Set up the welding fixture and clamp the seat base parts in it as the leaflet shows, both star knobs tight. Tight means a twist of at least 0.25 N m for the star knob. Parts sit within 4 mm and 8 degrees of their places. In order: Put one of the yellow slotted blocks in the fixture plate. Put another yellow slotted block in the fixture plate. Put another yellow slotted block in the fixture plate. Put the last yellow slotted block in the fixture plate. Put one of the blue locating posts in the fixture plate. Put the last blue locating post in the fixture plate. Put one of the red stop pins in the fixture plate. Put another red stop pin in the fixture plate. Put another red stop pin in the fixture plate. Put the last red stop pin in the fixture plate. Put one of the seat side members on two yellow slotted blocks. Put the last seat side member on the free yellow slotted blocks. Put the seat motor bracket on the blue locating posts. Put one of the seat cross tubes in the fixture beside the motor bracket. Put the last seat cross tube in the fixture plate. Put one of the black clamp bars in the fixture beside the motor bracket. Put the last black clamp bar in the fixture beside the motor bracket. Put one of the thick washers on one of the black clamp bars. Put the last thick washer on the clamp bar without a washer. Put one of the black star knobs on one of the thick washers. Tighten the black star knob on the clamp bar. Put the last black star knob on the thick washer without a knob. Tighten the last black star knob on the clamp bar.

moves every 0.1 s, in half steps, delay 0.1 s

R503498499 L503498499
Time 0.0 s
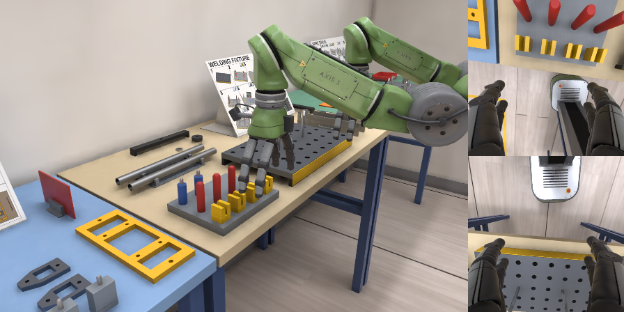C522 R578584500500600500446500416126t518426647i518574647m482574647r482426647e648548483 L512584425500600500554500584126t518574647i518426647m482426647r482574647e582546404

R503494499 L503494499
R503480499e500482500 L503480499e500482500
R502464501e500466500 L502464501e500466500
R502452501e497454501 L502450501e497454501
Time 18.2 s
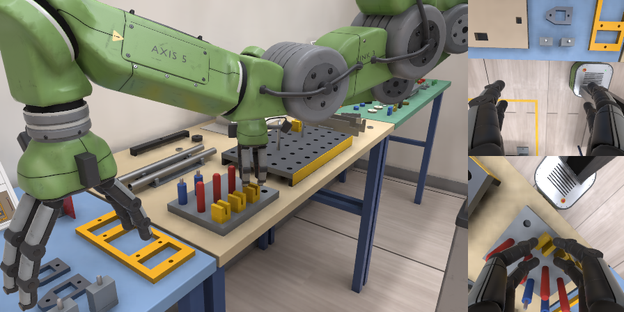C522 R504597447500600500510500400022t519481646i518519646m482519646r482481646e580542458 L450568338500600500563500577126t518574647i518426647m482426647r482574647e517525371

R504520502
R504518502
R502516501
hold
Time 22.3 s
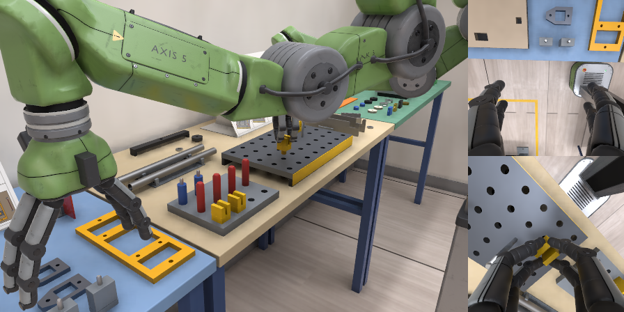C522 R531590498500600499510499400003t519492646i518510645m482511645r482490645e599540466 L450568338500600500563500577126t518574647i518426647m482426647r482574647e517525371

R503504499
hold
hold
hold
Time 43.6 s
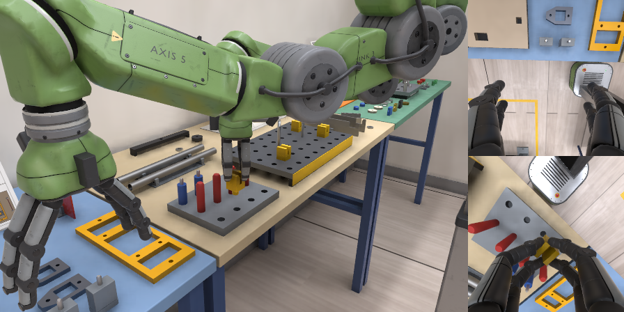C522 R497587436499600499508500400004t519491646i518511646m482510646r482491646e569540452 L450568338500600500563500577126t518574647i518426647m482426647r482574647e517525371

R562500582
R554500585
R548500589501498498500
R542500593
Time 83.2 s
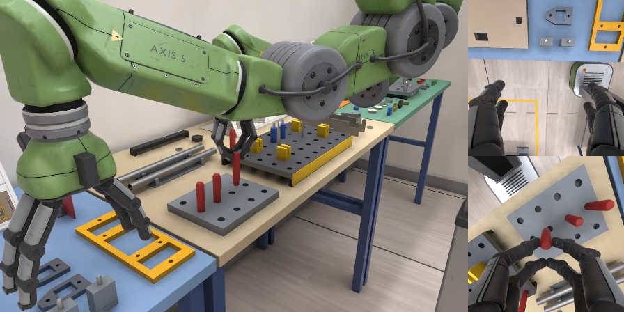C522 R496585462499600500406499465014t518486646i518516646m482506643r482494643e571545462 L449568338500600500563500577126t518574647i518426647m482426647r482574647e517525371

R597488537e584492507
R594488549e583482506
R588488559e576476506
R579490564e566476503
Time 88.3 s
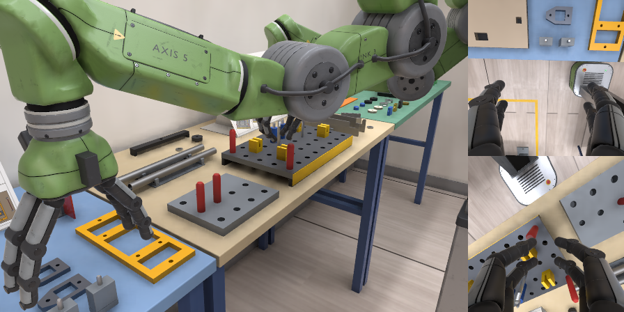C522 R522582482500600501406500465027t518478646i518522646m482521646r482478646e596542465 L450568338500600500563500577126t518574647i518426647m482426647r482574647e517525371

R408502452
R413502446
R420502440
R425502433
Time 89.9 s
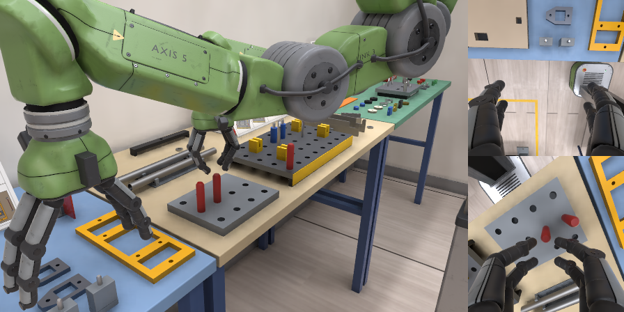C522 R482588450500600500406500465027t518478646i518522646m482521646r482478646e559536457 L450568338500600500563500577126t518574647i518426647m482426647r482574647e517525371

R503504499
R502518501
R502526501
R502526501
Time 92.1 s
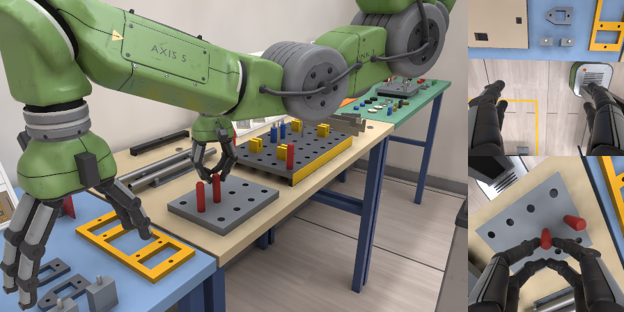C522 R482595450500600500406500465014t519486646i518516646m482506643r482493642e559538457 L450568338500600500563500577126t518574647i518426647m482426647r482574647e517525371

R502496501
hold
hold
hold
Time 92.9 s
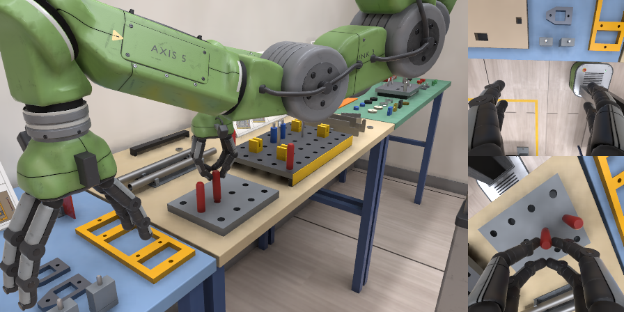C522 R482592450500600500406500465014t519485646i518515647m482506643r482493643e559537457 L450568338500600500563500577126t518574647i518426647m482426647r482574647e517525371

R505450504
R508436512
R514426533
R521426555e505466522
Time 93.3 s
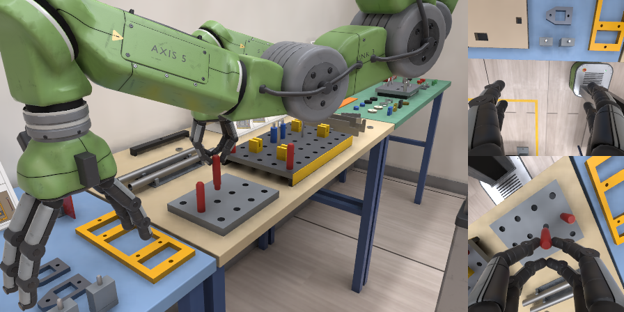C522 R483582451500600500406500465014t519486646i518515647m482506643r482493643e559535458 L450568338500600500563500577126t518574647i518426647m482426647r482574647e517525371

R529446577
R535470592
R537486600
R536496601
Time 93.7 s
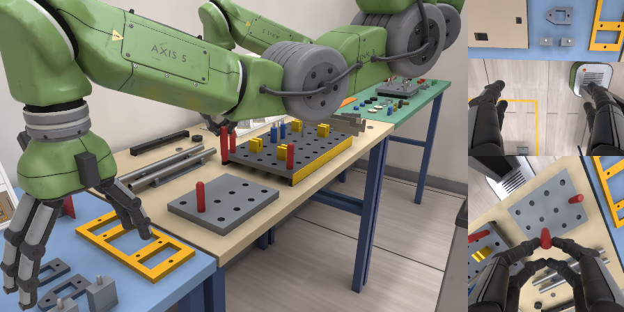C522 R488570466499600500406499465014t519486646i518515647m482506643r482493643e562530464 L450568338500600500563500577126t518574647i518426647m482426647r482574647e517525371

R537500600
R537500600
R539498599
R542498598i501487495
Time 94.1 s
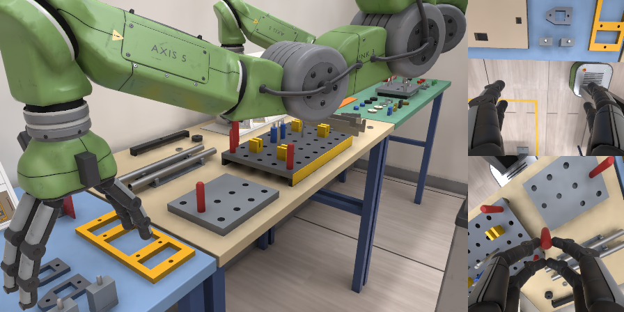C522 R495570488500600499406499465014t519486646i518515647m482506643r482493643e567530472 L450568338500600500563500577126t518574647i518426647m482426647r482574647e517525371

R544500598
R544500597
R545498595
R547498596
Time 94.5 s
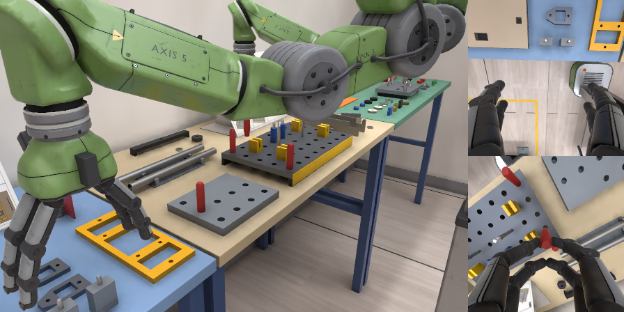C522 R504570510500600499406500465014t519486646i518515647m482506643r482493643e571530479 L450568338500600500563500577126t518574647i518426647m482426647r482574647e517525371

R549498592
R551498591e513488534
R554500590i501487495e511488538
R556498591i501487495e511490540
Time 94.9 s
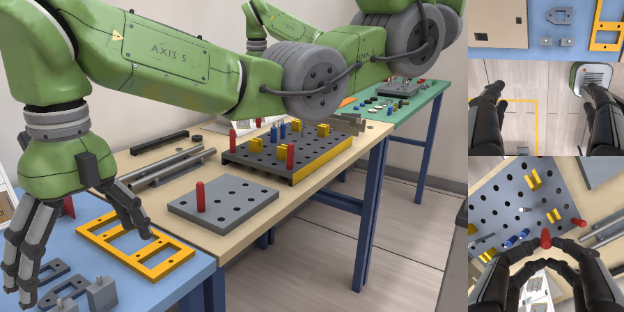C522 R513570531500600499406500465014t519486646i518515647m482506643r482493643e574528487 L450568338500600500563500577126t518574647i518426647m482426647r482574647e517525371

R558498590i501487495e512490542
R559498588i501487495e512490542
R560498586i501486495e512488542
R560498586i501486495e513486545
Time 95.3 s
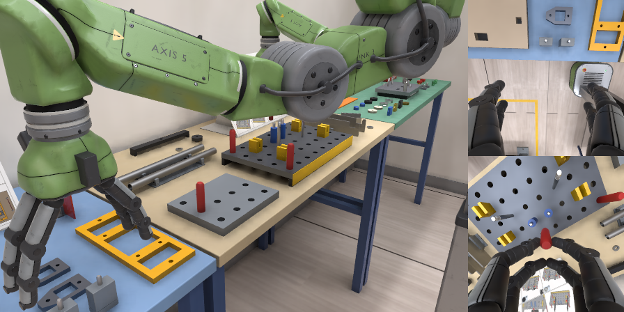C522 R525570551500600499406500465014t519486646i518515647m482506643r482493643e576526496 L450568338500600500563500577126t518574647i518426647m482426647r482574647e517525371

R561498584i501486494e513484545
R561500584e513482550
R561504584i501487494e513480550
R556514580
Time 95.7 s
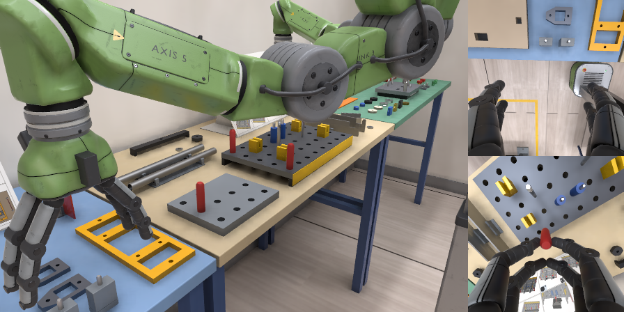C522 R537571568500600499406500465014t519486646i518515647m482506643r482493643e579523507 L450568338500600500564500577126t518574647i518426647m482426647r482574647e517525371

R543532561i501487495
R529550539i501487495
R514548517i501487495
R505534504i501487495
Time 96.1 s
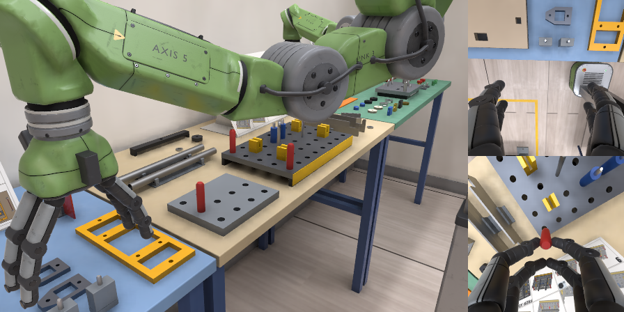C522 R548578584500600499406500465014t519485646i518515646m482506643r482493643e581521515 L450568338500600500564500577126t518574647i518426647m482426647r482574647e517525371

R501520498i501487495
R500510496i501487495
R502504496i501487495
Ri501487495
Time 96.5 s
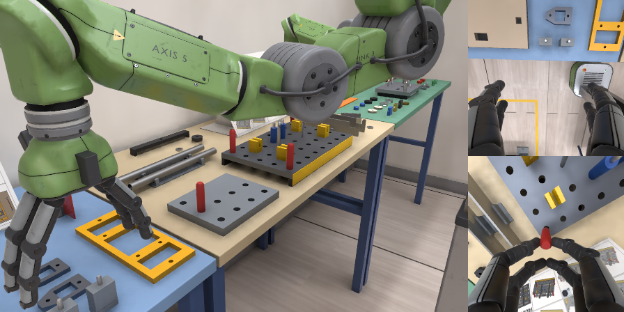C522 R548584585500600500406500465014t519485646i518515646m482506643r482493643e582523516 L450568338500600500563500577126t518574647i518426647m482426647r482574647e517525371

Ri501487495
Ri502487495
Ri502487495
Ri502487495
Ri502487495
R500498496i502487495
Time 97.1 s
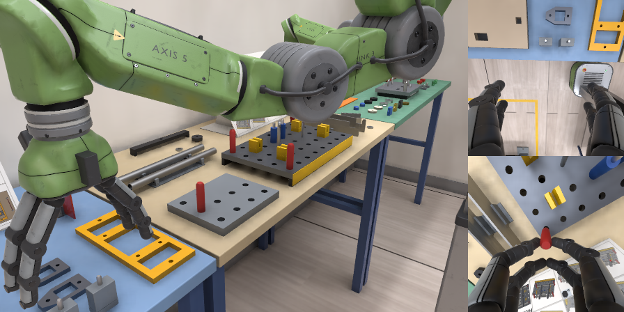C522 R548584585500600500406500465014t519485646i518515646m482506643r482493643e582524515 L450568338500600500563500577126t518574647i518426647m482426647r482574647e517525371

Ri502487495
Ri502487495
Ri502487495
Ri502487495
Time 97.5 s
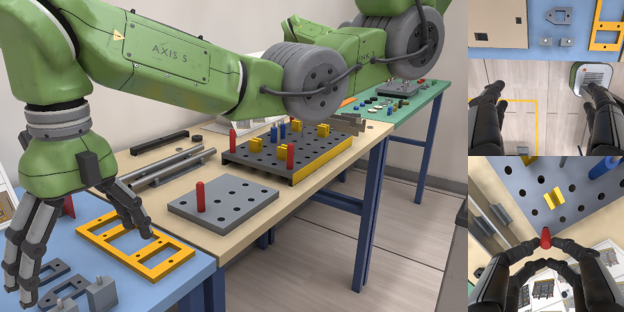C522 R548584585500600500406500465014t519485646i518515646m482506643r482493643e582524515 L450568338500600500563500577126t518574647i518426647m482426647r482574647e517525371

R503500499i502487495
R503508497499500502500i502487495
R503514497i502487495
R503516499i502487495
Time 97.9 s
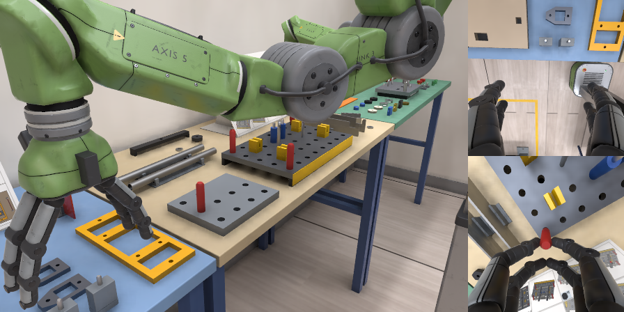C522 R548586584499600500406499465014t519485646i518515646m482506643r482493643e582524515 L450568338500600500563500577126t518574647i518426647m482426647r482574647e517525371

R502516501i502487495
R503516499i502487495
R501510498i502487495
R502504496i502487495
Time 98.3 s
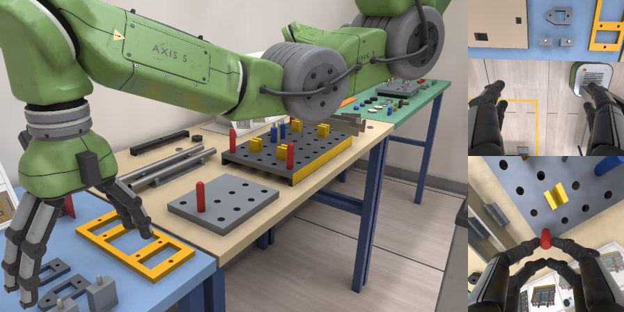C522 R548590585499600500406499465014t519485646i518515646m482506643r482493643e582526515 L450568338500600500563500577126t518574647i518426647m482426647r482574647e517525371

Ri502487495
Ri502487495
Ri502487495
Rt500505498i501493497m500498499r500502499
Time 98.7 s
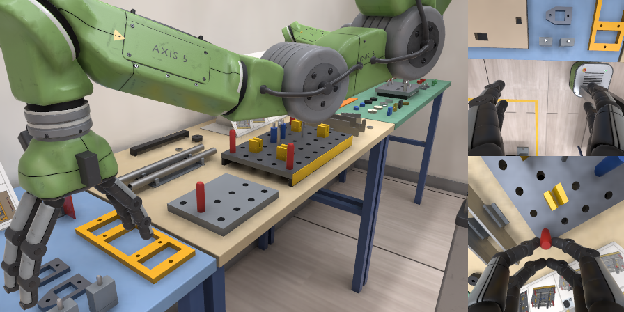C522 R548590584499600500406499465014t519485646i518515646m482506643r482493643e582526515 L450568338500600500563500577126t518574647i518426647m482426647r482574647e517525371

Rt500499500i500499500m500499500r500501500
Ri500501500m500501500r500499500
Rt500498500i500502500m500502500r500498500
Rt500498500i500502500m500503500r500497500
Rt500497500i500503500m500503500r500497500
Rt500495500i500505500m500509502r500491502
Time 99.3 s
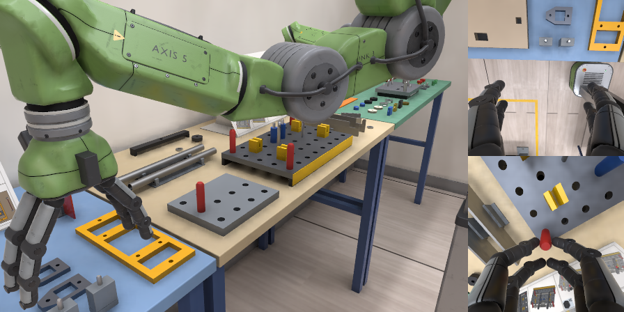C522 R548590584499600499406499465019t519483647i518517646m482508643r482492643e582526515 L450568338500600500563500577126t518574647i518426647m482426647r482574647e517525371

Ri500504500m500510502r500490502
Rm500510502r500491502
Rm500506502r500494502
Rm500504501r500496501
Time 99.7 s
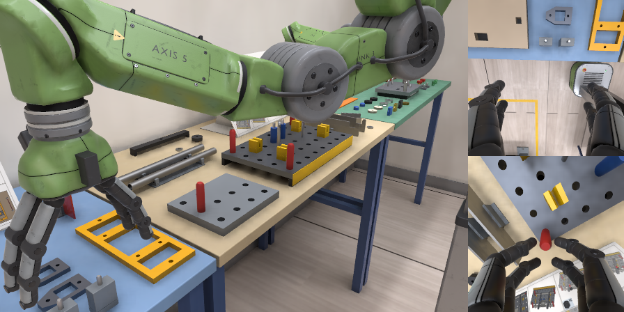C522 R548590584499600500406499465028t519478647i518522646m482518645r482482645e582526515 L450568338500600500563500577126t518574647i518426647m482426647r482574647e517525371

Rm500502501
R503488499
R503468499
R494458489
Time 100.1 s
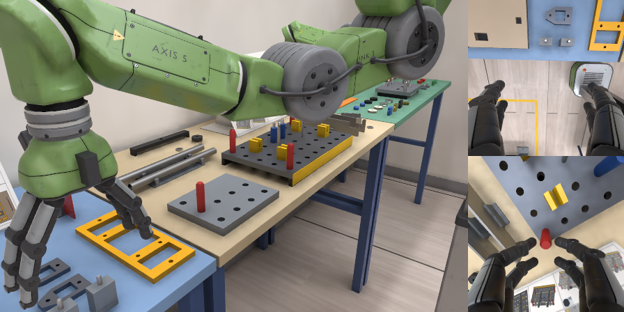C522 R548588584499600500406499465028t519478647i518522646m482521647r482478646e582526515 L450568338500600500563500577126t518574647i518426647m482426647r482574647e517525371

R481458469
R465470445
R452486426
R444496416
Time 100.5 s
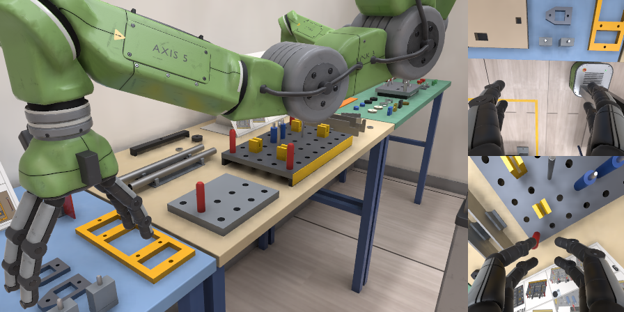C522 R542581576499600500406499465028t519478647i518522646m482522647r482478646e581526510 L450568338500600500563500577126t518574647i518426647m482426647r482574647e517525371

R441498412
R443498413
R443500413
R443500413
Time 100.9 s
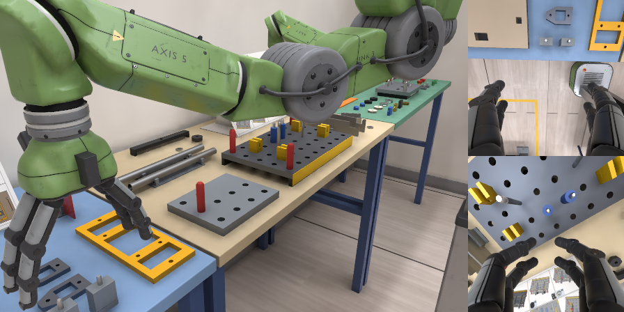C522 R529581557499600500406500465028t519478647i518522646m482522647r482478646e579530499 L450568338500600500563500577126t518574647i518426647m482426647r482574647e517525371

R443500413
R445500412
R445498412
R448498411
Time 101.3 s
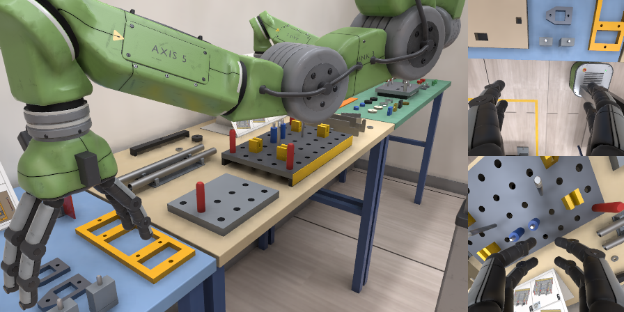C522 R516581537500600500406500465028t519478647i518522646m482522647r482478646e575533490 L450568338500600500563500577126t518574647i518426647m482426647r482574647e517525371

R450498412
R452498411e483500468
R453498409e483498468
R456498408e483498468
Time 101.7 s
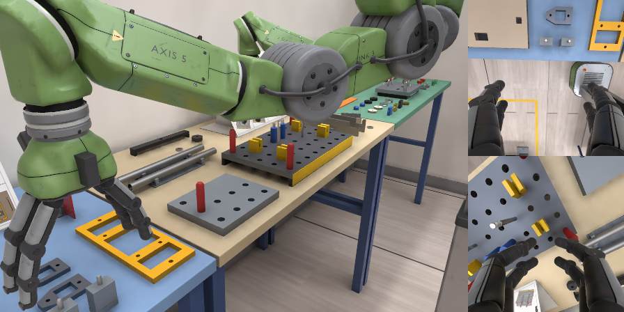C522 R505580517500600500406500465028t519478647i518522646m482522647r482478646e572534482 L450568338500600500563500577126t518574647i518426647m482426647r482574647e517525371

R458498407
R459498405
R459498405
R462498404
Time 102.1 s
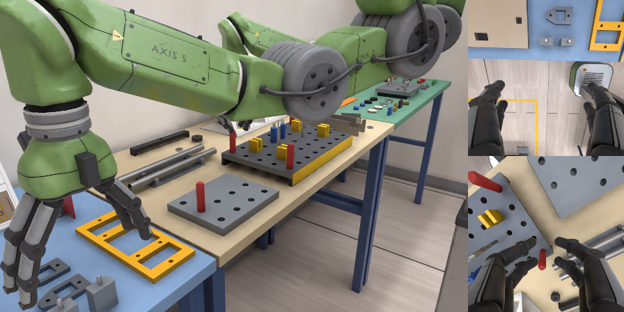C522 R496580499500600500406500465028t519478647i518522646m482522647r482478646e568534475 L450568338500600500563500577126t518574647i518426647m482426647r482574647e517525371

R464498405
R464496403
R466496404
R467498402
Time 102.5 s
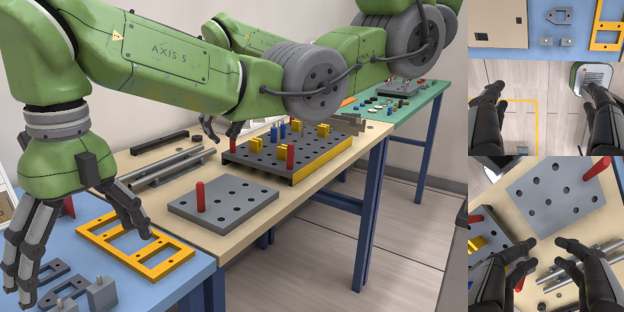C522 R486580475500600500406500465028t519478647i518522646m482522647r482478646e563534468 L450568338500600500563500577126t518574647i518426647m482426647r482574647e517525371

R466498404500500500500
R466498404
R466496404
R471504413
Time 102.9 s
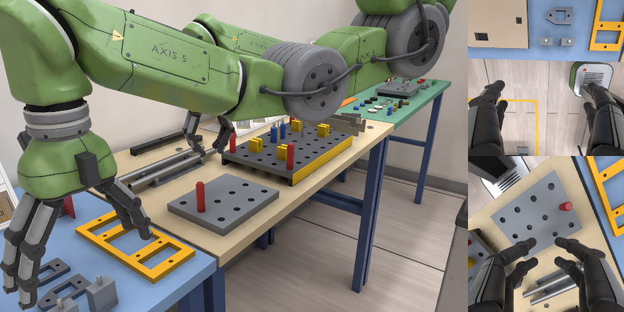C522 R479580453501600501406501465028t519478647i518522646m482522647r482478646e555531459 L450568338500600500563500577126t518574647i518426647m482426647r482574647e517525371

R477518428
R484528451
R493532477
R500528496
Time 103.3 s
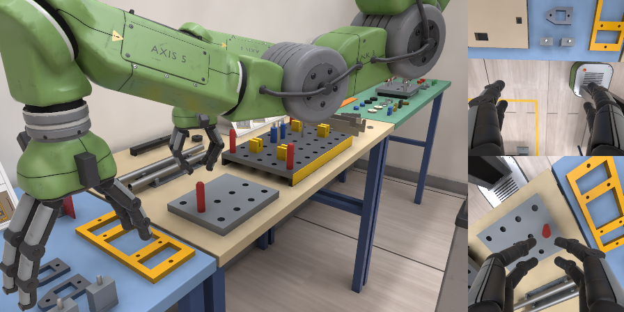C522 R473584439501600501406501465028t519478647i518522646m482522647r482478646e549528452 L450568338500600500563500577126t518574647i518426647m482426647r482574647e517525371

R503516503
R503506503
hold
hold
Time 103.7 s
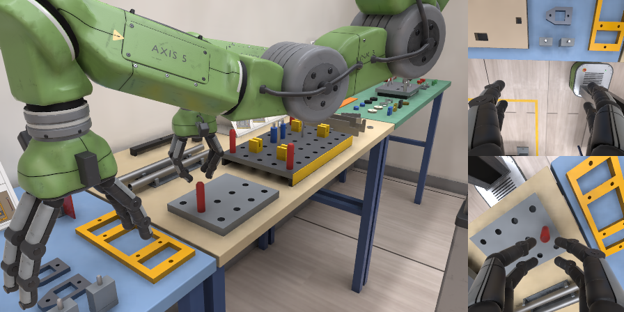C522 R473588439500600500406500465028t519478647i518522646m482522647r482478646e550529452 L450568338500600500564500577126t518574647i518426647m482426647r482574647e517525371

hold
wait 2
R505498502
hold
hold
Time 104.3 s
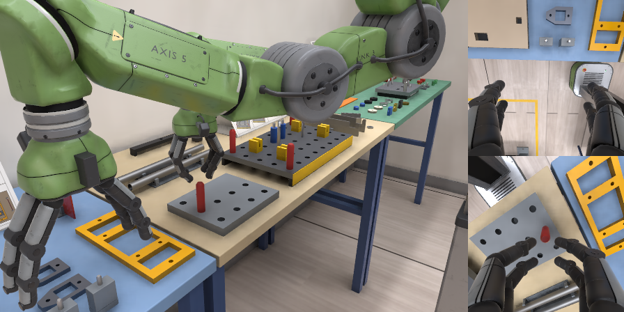C522 R473588439500600500406500465028t519478647i518522646m482522647r482478646e550530452 L450568338500600500563500577126t518574647i518426647m482426647r482574647e517525371

R504500502
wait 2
R504506502
R504516502
R504520502
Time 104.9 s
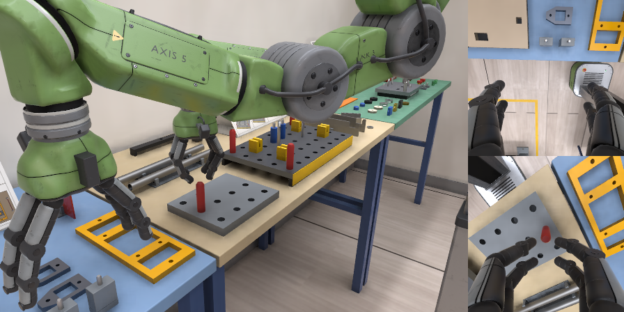C522 R474590439500600500406500465028t519478647i518522646m482522647r482478646e550530452 L450568338500600500563500577126t518574647i518426647m482426647r482574647e517525371

R502518501
R502516501
R502514501
R504508502
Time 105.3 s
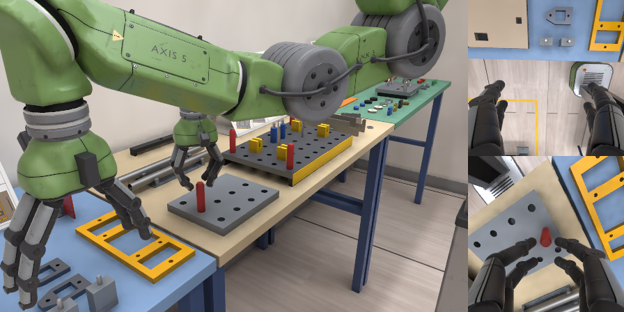C522 R473594439500600500406500465028t519478647i518522646m482522647r482478646e550531452 L450568338500600500563500577126t518574647i518426647m482426647r482574647e517525371

R504502500
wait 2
Rt500503500i500498500m500497500r500502500
Rt500505500i500495500m500495500r500504500
Rt500505500m500495500
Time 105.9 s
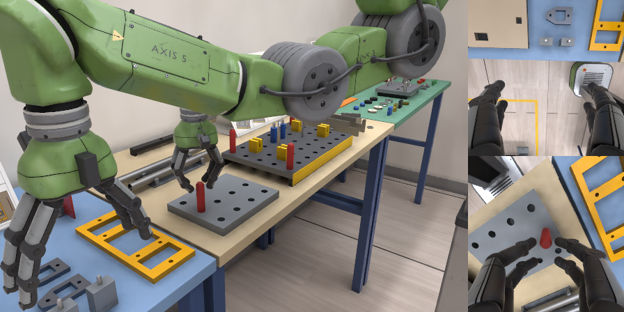C522 R473595439500600500406500465027t519478647i518522646m482521647r482479646e550531452 L450568338500600500563500577126t518574647i518426647m482426647r482574647e517525371

Rt500505500i500495500m500495500r500504500
Rt500505500i500495500m500495500r500504500
Rr500504500
Rt500501500i500499500m500499500r500501501
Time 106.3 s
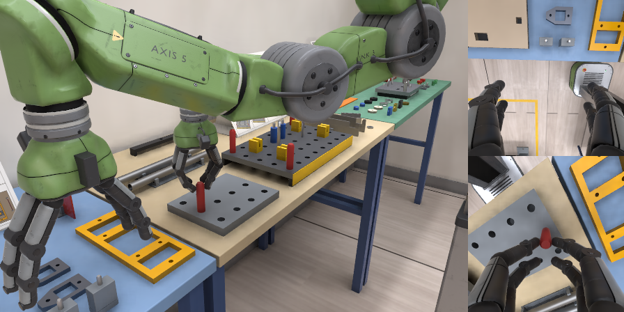C522 R473595439500600500406500465017t519484647i518517647m482515647r482483646e550531452 L450568338500600500563500577126t518574647i518426647m482426647r482574647e517525371

Rt500504498i500494498m500496498r500503499
Rt500508497i500489496m500491496r500508497
Rt500510496i500486494m500488495r500511495
hold
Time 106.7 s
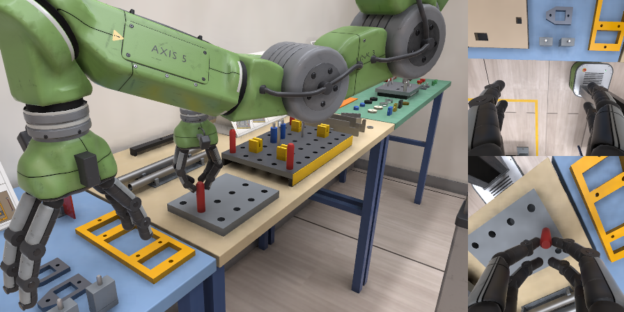C522 R473595439500600500406500465015t519485647i518516647m482508644r482489645e550531452 L450568338500600500563500577126t518574647i518426647m482426647r482574647e517525371

Rt500510496i500485494m500494498r500506498
R502486501
R502472501i500486495
R504466502
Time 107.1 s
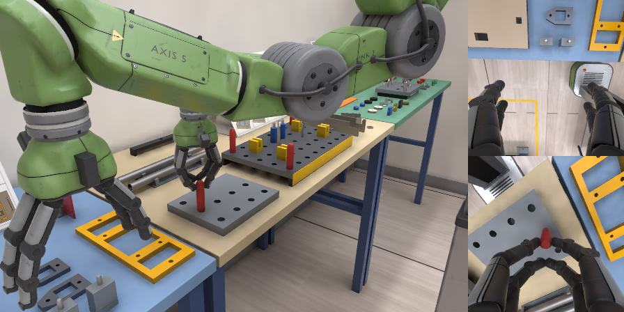C522 R473593439500600500406500465014t519485647i518515646m482505643r482492644e550531452 L450568338500600500563500577126t518574647i518426647m482426647r482574647e517525371

R504464502
R507454510
R513446525
R523458556i500487495m500497498r500503498
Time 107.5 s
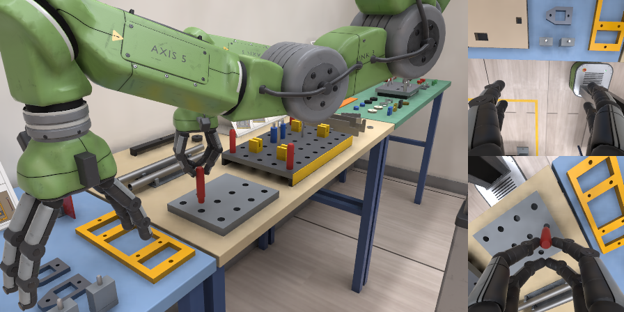C522 R474584441500600500406500465014t519486647i518515647m482505643r482492644e550530452 L450568338500600500563500577126t518574647i518426647m482426647r482574647e517525371

R531474582t500509497m500497499r500503499
R536482595
R537486600e526500540
R537490600
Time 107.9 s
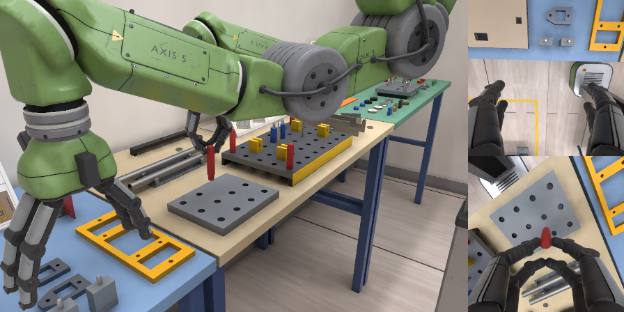C522 R480579459499600500406499465014t519485647i518515647m482505644r482492644e556532459 L450568338500600500563500577126t518574647i518426647m482426647r482574647e517525371

R537490600t500508497i500489496m500498499r500502499
R536490597t500507497i500490496m500499499r500501499
R536488597i500491497m500500499
R537488598m500501500r500500499
